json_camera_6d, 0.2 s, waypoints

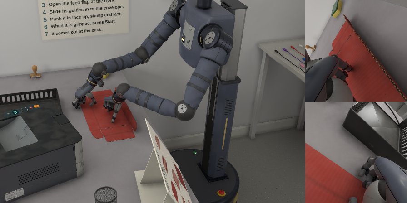R -350 32 2222, 7 84 54, -94 23 -24, 29, tips 16 17 107, 16 78 107, 6 44 74, -10 40 66, -22 39 60. L -206 71 2147, -29 87 40, 29 48 -83, 61, tips 10 3 125, 11 -100 125, 6 -45 63, -10 -43 57, -22 -42 51. Base. Camera 1176, 3 -86 -51
{"right": {"position": [-0.350, 0.032, 2.222], "rotation": [0.327, 0.489, -0.809, -0.943, 0.232, -0.240], "gripper": 0.029, "thumb": [0.016, 0.017, 0.107], "index": [0.016, 0.078, 0.107], "middle": [0.006, 0.044, 0.074], "ring": [-0.010, 0.040, 0.066], "little": [-0.022, 0.039, 0.060]}, "left": {"position": [-0.206, 0.071, 2.147], "rotation": [0.912, 0.128, 0.390, 0.287, 0.481, -0.829], "gripper": 0.061, "thumb": [0.010, 0.003, 0.125], "index": [0.011, -0.100, 0.125], "middle": [0.006, -0.045, 0.063], "ring": [-0.010, -0.043, 0.057], "little": [-0.022, -0.042, 0.051]}, "base": [0.000, 0.000, 0.000]}

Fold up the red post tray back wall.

{"right": {"position": [-0.349, 0.037, 2.226], "rotation": [0.326, 0.489, -0.809, -0.943, 0.233, -0.240], "gripper": 0.029, "thumb": [0.016, 0.017, 0.107], "index": [0.016, 0.078, 0.107], "middle": [0.006, 0.044, 0.074], "ring": [-0.010, 0.040, 0.066], "little": [-0.021, 0.039, 0.060]}, "left": {"position": [-0.202, 0.087, 2.153], "rotation": [0.924, 0.115, 0.365, 0.279, 0.451, -0.848], "gripper": 0.046, "thumb": [0.015, -0.005, 0.127], "index": [0.014, -0.090, 0.128], "middle": [0.006, -0.044, 0.063], "ring": [-0.010, -0.042, 0.057], "little": [-0.022, -0.042, 0.051]}, "base": [0.000, 0.000, 0.000]}
